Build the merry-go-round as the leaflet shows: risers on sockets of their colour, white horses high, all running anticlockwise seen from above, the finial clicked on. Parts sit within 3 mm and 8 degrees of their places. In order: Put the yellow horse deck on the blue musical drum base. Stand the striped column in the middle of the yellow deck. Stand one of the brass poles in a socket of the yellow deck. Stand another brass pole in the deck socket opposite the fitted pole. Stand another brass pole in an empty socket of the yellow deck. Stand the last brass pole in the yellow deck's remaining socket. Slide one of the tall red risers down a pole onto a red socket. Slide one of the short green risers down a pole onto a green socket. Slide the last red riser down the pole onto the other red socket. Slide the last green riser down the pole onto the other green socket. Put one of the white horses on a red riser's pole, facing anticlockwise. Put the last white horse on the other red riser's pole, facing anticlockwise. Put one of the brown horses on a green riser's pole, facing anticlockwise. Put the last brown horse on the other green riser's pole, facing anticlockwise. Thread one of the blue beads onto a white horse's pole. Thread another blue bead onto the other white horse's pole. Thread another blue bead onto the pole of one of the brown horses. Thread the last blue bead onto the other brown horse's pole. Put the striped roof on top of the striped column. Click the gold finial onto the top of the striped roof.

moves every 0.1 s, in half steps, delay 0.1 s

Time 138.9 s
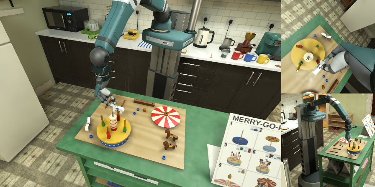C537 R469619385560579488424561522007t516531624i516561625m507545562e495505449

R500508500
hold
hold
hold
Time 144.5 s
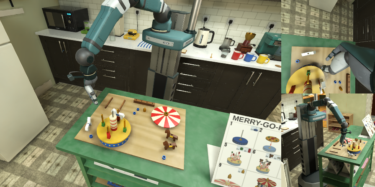C537 R444625393534581453463558573011t515528624i515566625m506544573e484512453

R474548492507570505500m500500501
R490546483505558503500
R500530486503534502500
R502512494
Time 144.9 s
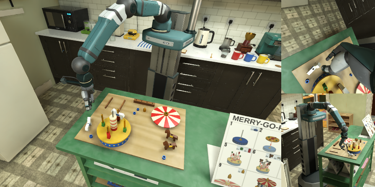C537 R436635392507584446502554584011t515528624i515566625m506543574e482524452

hold
R499500502500500500500
R500500500
Rt500493500i500506500
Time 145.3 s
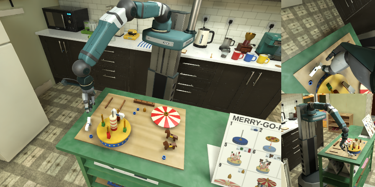C537 R436636391503584446506553584011t515528624i515566625m506543574e482526451

R501504496
R500512493500498500500
R500524486500496500500
R502534479500496500500
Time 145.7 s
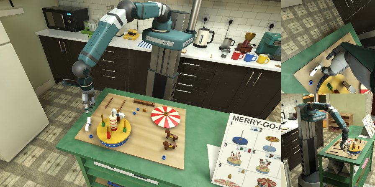C537 R437637390504584447506553584020t515522624i515571625m506544574e482528451

R503536478500496500500
R504532481
R501518488
hold
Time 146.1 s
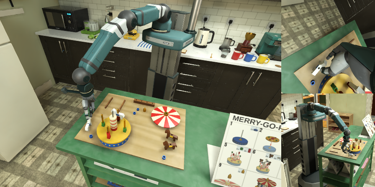C537 R437644386505585447504553585021t515522624i515571625m506544574e483539450

hold
hold
R500500500
Rt500505500i500495500
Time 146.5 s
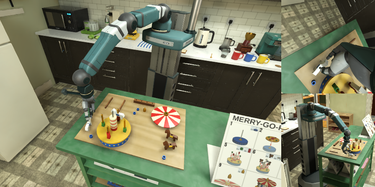C537 R437645385505584447504553585021t515522624i515571625m506544574e483540450

hold
Ri500495500
Rt500503500i500495500
Rt500503500i500495500
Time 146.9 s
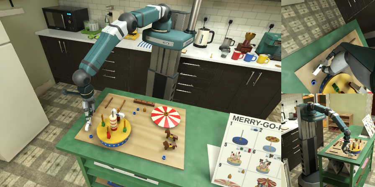C537 R437645385505584447504553585014t515526624i515567625m506543574e484540450

Ri500495500
Rt500503500i501495500
Rt500503500i501495500
Rt500499500i500498499
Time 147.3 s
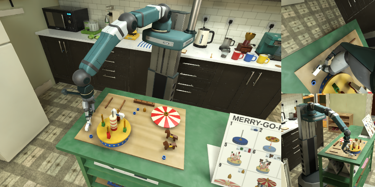C537 R437645385505584447504553585009t515528624i516562626m506543574e484540450

Rt500505499i500494498m500500499
Rt501510497i501490496m500500497
Rt501514496i502489496
Rm500500497
